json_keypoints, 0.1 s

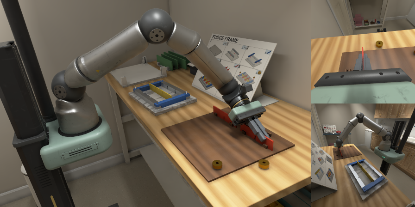R 570 -380 40, -1 -84 -55, -100 2 0, 3. Camera 32 -884 513, 31 85 -42, 91 -39 -12
{"arm": {"points": [571.8, -279.3, 105.8, 582.1, -379.8, 40.0, 558.6, -379.5, 39.9]}}

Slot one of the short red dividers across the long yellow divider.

{"arm": {"points": [571.6, -277.4, 125.5, 580.7, -378.1, 60.0, 560.7, -377.8, 60.0]}}
